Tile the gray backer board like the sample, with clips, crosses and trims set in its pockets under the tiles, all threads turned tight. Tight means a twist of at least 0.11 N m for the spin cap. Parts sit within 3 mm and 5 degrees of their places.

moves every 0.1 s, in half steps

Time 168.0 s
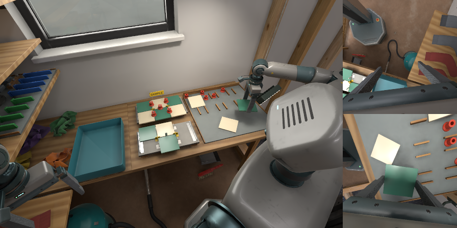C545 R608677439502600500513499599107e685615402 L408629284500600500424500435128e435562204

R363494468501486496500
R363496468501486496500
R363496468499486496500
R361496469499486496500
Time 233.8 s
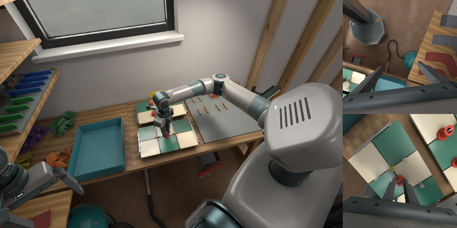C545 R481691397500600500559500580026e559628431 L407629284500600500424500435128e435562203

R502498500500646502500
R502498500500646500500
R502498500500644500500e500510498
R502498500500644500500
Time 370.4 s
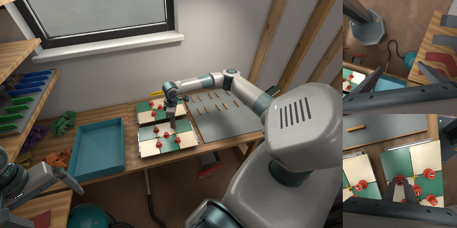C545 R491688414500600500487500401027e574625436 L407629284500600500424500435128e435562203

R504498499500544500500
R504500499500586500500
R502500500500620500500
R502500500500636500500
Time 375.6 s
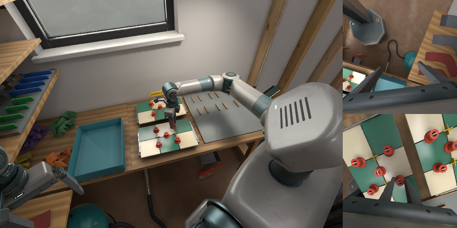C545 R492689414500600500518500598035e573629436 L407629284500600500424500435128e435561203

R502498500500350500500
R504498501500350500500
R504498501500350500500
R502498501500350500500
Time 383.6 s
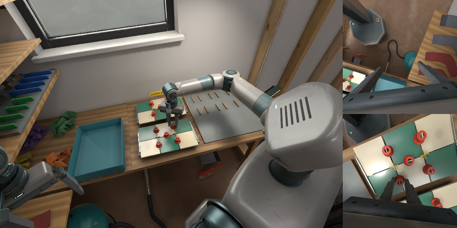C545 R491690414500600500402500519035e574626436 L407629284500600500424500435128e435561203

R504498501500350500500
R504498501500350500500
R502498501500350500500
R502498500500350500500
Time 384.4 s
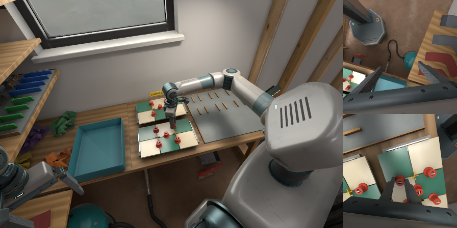C545 R492690414500600500490500401035e574624436 L407629284500600500424500435128e435561203

R502498500500440500500
hold
R504500499500494500489
hold
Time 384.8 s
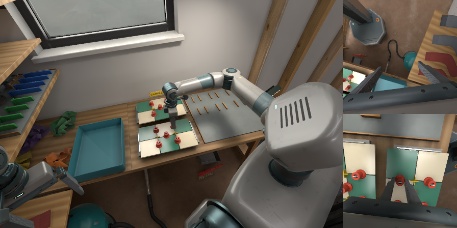C545 R491690414500600500516500401026e574623436 L407629284500600500424500435128e435561203

hold
hold
R502498500500508500497
R502500500500546500500
R502500500500592500500e500502500
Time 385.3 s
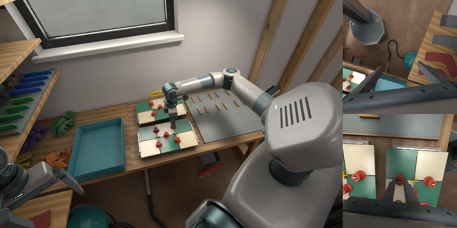C545 R491690414500600500510500401026e574624436 L407629284500600500424500435128e435561203

R502500500500626500500
R504500499500642500500
R504500499500648500500
R504500499500650500500
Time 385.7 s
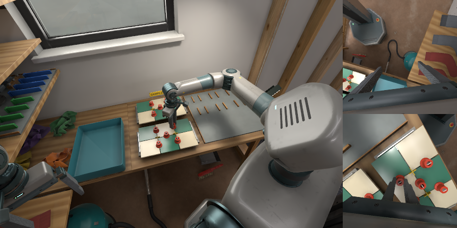C545 R492690414500600500441500419026e573624436 L407629284500600500424500435128e435562203

R504500499498650500500
R502500500499650502500
R502500500499650502500
R502500500500650500500e498506499
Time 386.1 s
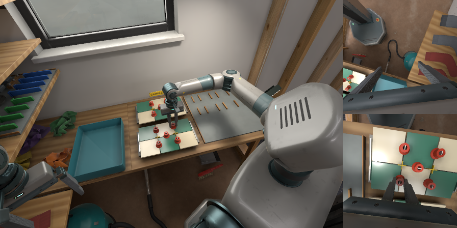C545 R492690414500600500401500489026e574626436 L408629284500600500424500435128e435562203

R502500500500650500500
R502500500500650500500
R502500500500650502500
R502500500500650502500
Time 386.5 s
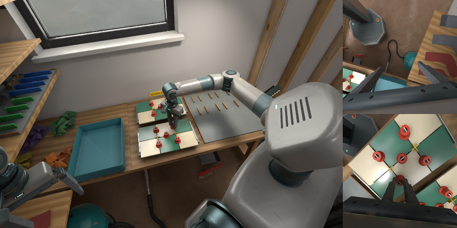C545 R492690414500600500425500566026e573627436 L407629284500600500424500435128e435561203

R502500500500650502500
R502500500499650502500
R502500500500650502500
R502500500500650500500
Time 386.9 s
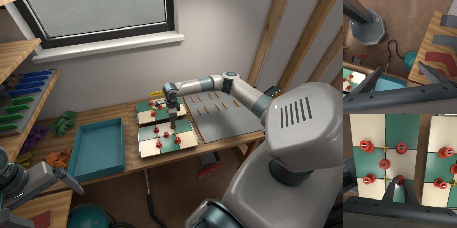C545 R492690414500600500499500600026e574629436 L408629284500600500424500435128e435561203

R502500500500650500500e498508499
R502500500500650500500
R502500500500650502500
R502500500500650502500
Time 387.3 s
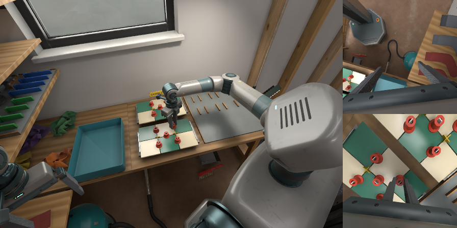C545 R492690414500600500565500576026e573631435 L407629284500600500424500435128e435562203

R502500500500650502500
R502500500500650500500
R502500500500650500500
R502500501500650500500
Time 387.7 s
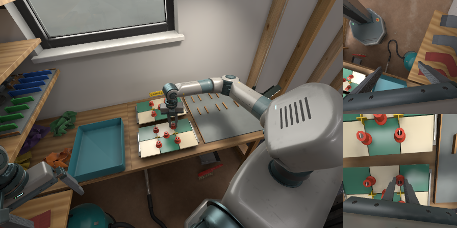C545 R492690414500600500600500492026e573633435 L407629284500600500424500435128e435562203

R502500501500650500500
R502500501500644500500
R502500500500606500500
hold
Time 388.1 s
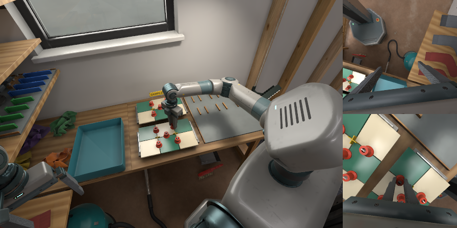C545 R492690414500600500565500424026e573636434 L407629284500600500424500435128e435562203

hold
hold
hold
hold
R504498499500500500510
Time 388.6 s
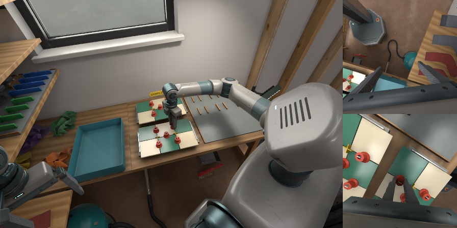C545 R491690414500600500558500418026e573636434 L407629284500600500424500435128e435562203

R504498501500500500508
hold
R502498501
R502498500500478500500
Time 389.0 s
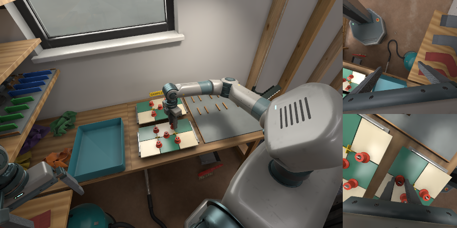C545 R492690414500600500557500418034e573636434 L407629284500600500424500435128e435562203

R502498500500438500500
R502498500500398500500
R502498500500374500500
R502498500500366500500
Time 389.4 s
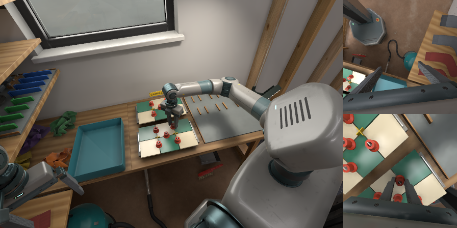C545 R492690414500600500582500443034e573635435 L407629284500600500424500435128e435562203

R502500500500364500500
R502498500500364500500e503484503
R502498500500364500500
R502498500500364500500
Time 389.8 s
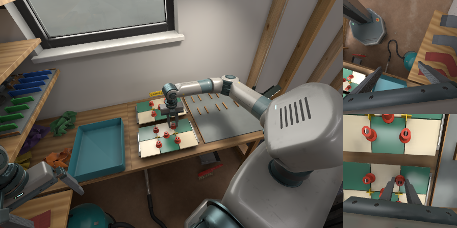C545 R492690414500600501597500523034e573632435 L407629284500600500424500435128e435561203

R502498500498362500500
R502498500498362500500
R504498499500362500500
R504498499500364502500
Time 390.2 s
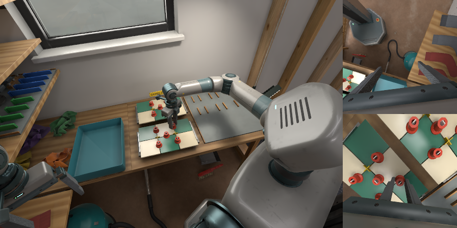C545 R492690414500600500554500584034e573631435 L407629284500600500424500435128e435561203

R502498500500364502500
R502498500500364500500
R502500500500364500500
R502500500500386500500
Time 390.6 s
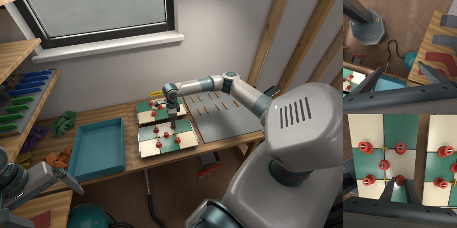C545 R492690414500600500481500598034e574629436 L408629284500600500424500435128e435561203

R502498500500426500500
hold
hold
R502498500500498500489
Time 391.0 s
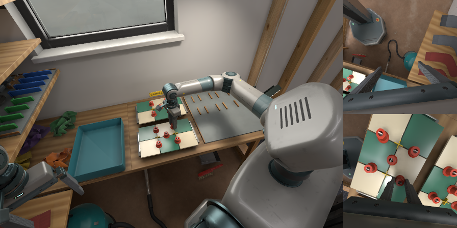C545 R492690414500600500451500587034e574628436 L407629284500600500424500435128e435561203

hold
hold
hold
R502498501500522500496
R502498501500562500500e500500500
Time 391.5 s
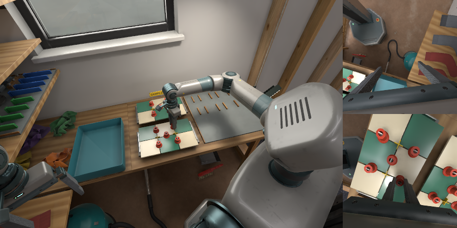C545 R491690414500600500453500588027e573628436 L407629284500600500424500435128e435561203

R504500499500602500500
R504500499500626500500
R504500499500634500500
R504498499500636500500
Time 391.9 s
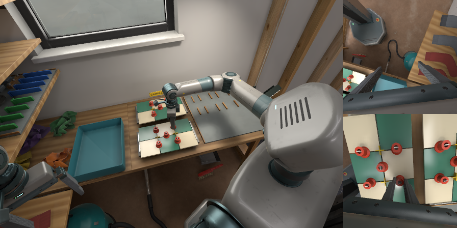C545 R491690414500600500512500599027e574629436 L407629284500600500424500435128e435561203

R504498499500636500500
R502498500500636500500
R502498500500636500500
R502498500500636500500
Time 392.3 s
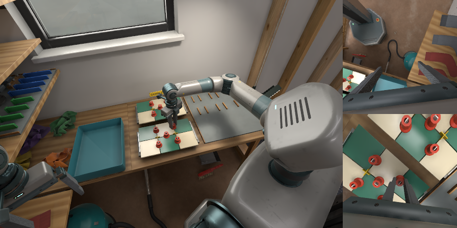C545 R492691414500600500577500564027e573631435 L407629284500600500424500435128e435561203

R502498500500638500500
R502498500500638502500
R502498500500638502500e495510497
R502500500500638500500
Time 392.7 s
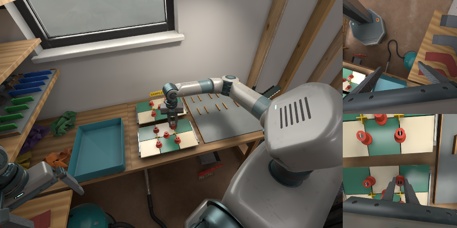C545 R492691414500600500600500494027e573634435 L408629284500600500424500435128e435562203

R502500500500638500500
R502500500498638500500
R502500500500616500500
R502500500500574500500
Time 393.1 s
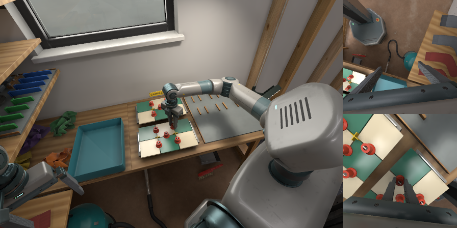C545 R492691414500600500570500428027e573636435 L408629284500600500424500435128e435562203

hold
R502498500500514500500
hold
hold
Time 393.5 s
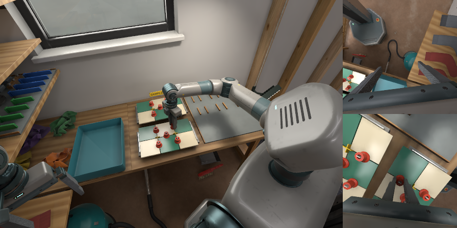C545 R492691414500600500558500418027e573636434 L407629284500600500424500435128e435562203

hold
R502498500500510502500
R502498500500518502500
R502498501500524502500
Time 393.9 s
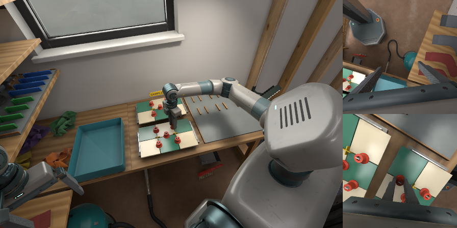C545 R491691414500600500553500415027e573636434 L407629284500600500424500435128e435562203

R504498501500524500500e499516496
hold
hold
R502498500500504500500
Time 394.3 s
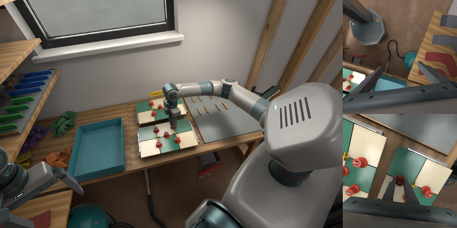C545 R492691414500600500546500411027e573638434 L407629284500600500424500435128e435561203

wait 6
R500498498
hold
hold
R500498498500500500510
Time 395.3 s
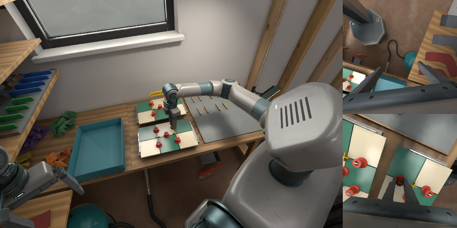C545 R492691414500600500545500411026e573638434 L408629284500600500424500435128e435561203

R501498498500500500508
R502498500
hold
R504498501500494502500
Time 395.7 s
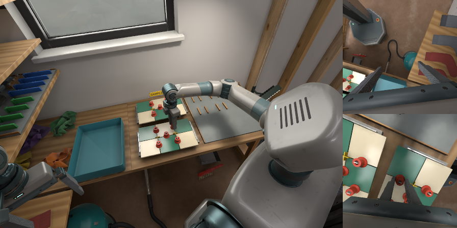C545 R491691414500600500545500411034e572638434 L407629284500600500424500435128e435562203

R504498499500458502500
R502500500500418500500
R502500500500386500500
R502498500500372500500
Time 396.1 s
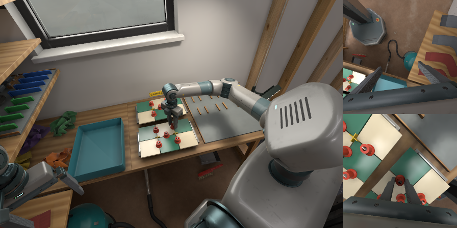C545 R491691414500600500579500438034e573637434 L407629284500600500424500435128e435561203

R504498499500368500500
R502498500500374500500
R502498500500408500500
R502498500500448500500
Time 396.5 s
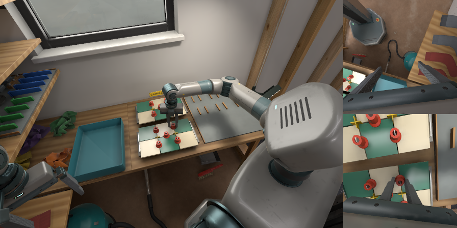C545 R491691414500600500600500497034e573635435 L408629284500600500424500435128e435561203

hold
R502498500500494500489
hold
hold
hold
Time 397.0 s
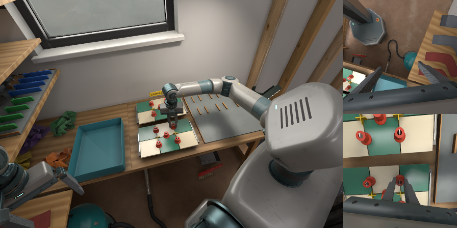C545 R492691414500600500600500502027e573634435 L408629284500600500424500435128e435561203

R502498500500506502496
R502498500500532502500
R502498500500564502500
R502498500500590500500
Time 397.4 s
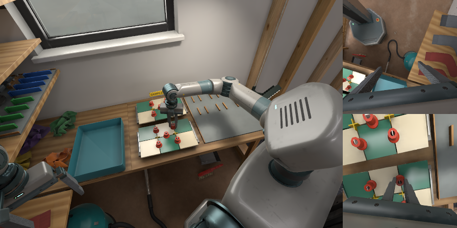C545 R491691414500600500598500482027e573635435 L407629284500600500424500435128e435561203

R502498500500602500500
R502500500498606500500
R502500501499600502500
R502500501500574500500
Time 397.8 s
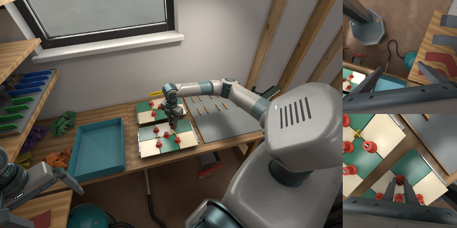C545 R491691414500600500574500433027e573637434 L407629284500600500424500435128e435561203

hold
hold
R502498500
hold
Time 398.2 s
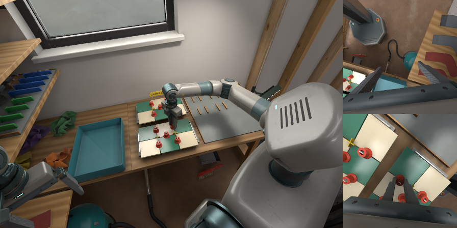C545 R491691414500600500566500425027e572638434 L407629284500600500424500435128e435561203

hold
R502498500500502502510
hold
hold
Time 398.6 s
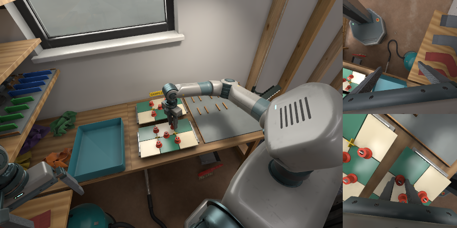C545 R491691414500600500566500425037e573638434 L407629284500600500424500435128e435561203

hold
R502484500500498500500
R501458496500494500500
R498444490500484500500e489446507
